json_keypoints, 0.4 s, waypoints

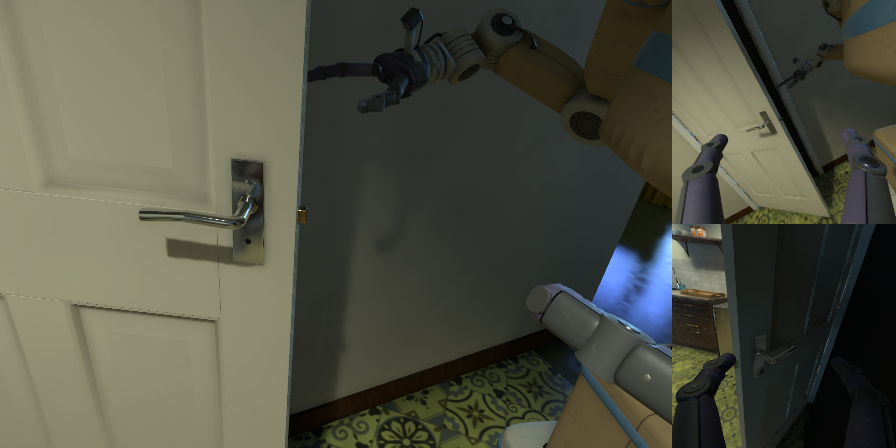R 332 -405 1011, 87 46 -16, 47 -88 7, 112, tips 0 -65 147, 0 64 147. L 264 123 1037, 16 -98 -10, -92 -11 -38, 126, tips 0 75 146, 0 -74 147. Camera 434 239 1162, -15 -86 -49, -99 13 8
{"right": {"points": [227.5, -460.2, 1030.7, 301.3, -347.6, 1006.2, 363.5, -463.1, 1016.1], "thumb": [0.0, -64.5, 146.6], "index": [0.0, 63.7, 147.3]}, "left": {"points": [245.1, 240.9, 1049.7, 197.0, 115.2, 1009.6, 331.2, 130.9, 1065.2], "thumb": [0.0, 74.6, 146.0], "index": [0.0, -74.1, 146.5]}}

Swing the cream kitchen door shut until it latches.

{"right": {"points": [229.4, -415.6, 1009.5, 293.6, -315.1, 954.7, 353.7, -401.3, 969.8], "thumb": [0.0, -54.1, 145.9], "index": [0.0, 46.7, 146.6]}, "left": {"points": [245.3, 241.0, 1049.6, 197.2, 115.2, 1009.5, 331.3, 131.0, 1065.2]}}
